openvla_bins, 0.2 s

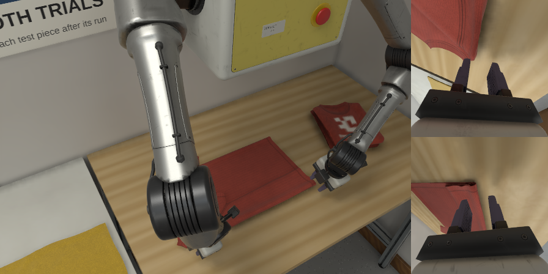R 360 138 1197, -17 47 87, 47 81 -34, 33. L -17 289 1041, -18 47 87, 47 81 -34, 34. Base. Camera 998, 0 -72 -70

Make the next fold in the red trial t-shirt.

128 127 128 128 128 128 91 128 127 128 128 128 128 93 128 128 128
